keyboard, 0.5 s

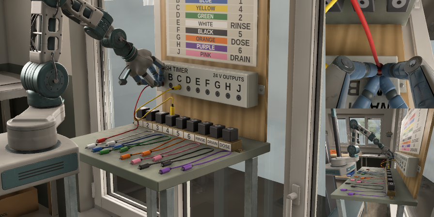R -26 356 1974, 56 65 51, -13 -53 83, 7, tips 0 -18 155, 17 0 155, 0 9 153, -9 0 153. Base. Camera 523, -1 23 97, 100 2 0

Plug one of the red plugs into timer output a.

> a4 f1 s2 k1 j1 x7 index 0 0 2 middle 0 3 1 ring -2 0 1
